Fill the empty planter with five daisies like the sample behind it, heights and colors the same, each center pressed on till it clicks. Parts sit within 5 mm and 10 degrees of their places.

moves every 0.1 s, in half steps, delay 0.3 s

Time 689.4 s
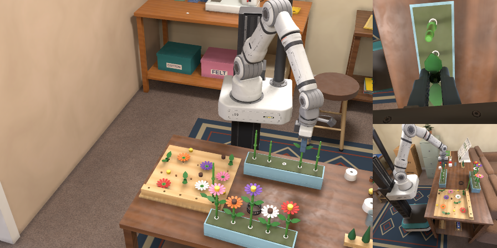C536 R603785593500600500469500405014e580672663

hold
hold
R500514500
R500528500
R500542500
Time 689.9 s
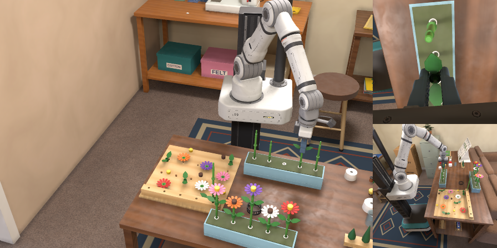C536 R603786593500600500469500405014e580672663

R500544500
R499542502
R499538502
R500528500
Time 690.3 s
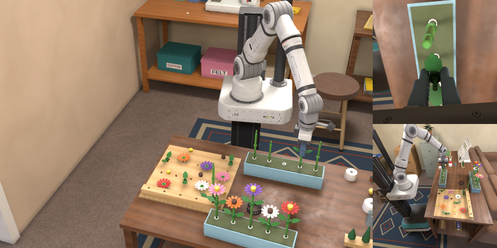C536 R603792593500600500469500405014e581675659

R500516500
R500506500
hold
hold
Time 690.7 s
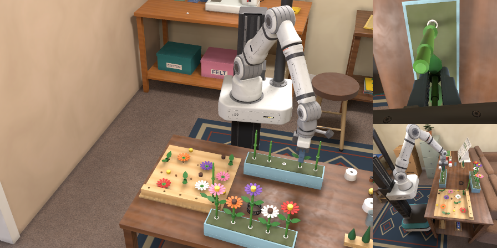C536 R603799593500600500469500405014e582677656

R500502500500500500510
hold
hold
R500500500
hold
